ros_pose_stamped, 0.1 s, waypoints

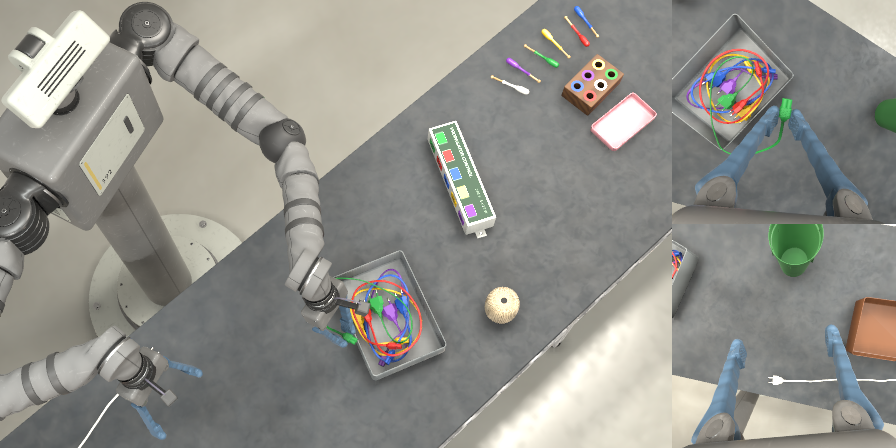R 461 -380 244, 34 0 -94, 0 -100 0, 124. L 679 -83 155, 33 -8 -94, -7 -100 6, 16. Camera 974 -544 2145, -20 32 -93, 88 47 -3
right_pose: {position: {x: 0.4611, y: -0.3801, z: 0.2441}, orientation: {x: -0.985, y: 0.000, z: -0.171, w: 0.000}}
right_gripper: {position: 0.1240}
left_pose: {position: {x: 0.6785, y: -0.0831, z: 0.1554}, orientation: {x: 0.985, y: -0.030, z: 0.166, w: 0.036}}
left_gripper: {position: 0.0163}

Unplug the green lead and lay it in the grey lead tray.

right_pose: {position: {x: 0.4612, y: -0.3792, z: 0.2436}, orientation: {x: -0.985, y: -0.004, z: -0.171, w: 0.002}}
left_pose: {position: {x: 0.7585, y: -0.0470, z: 0.0978}, orientation: {x: 0.981, y: -0.008, z: 0.186, w: 0.048}}
left_gripper: {position: 0.0084}
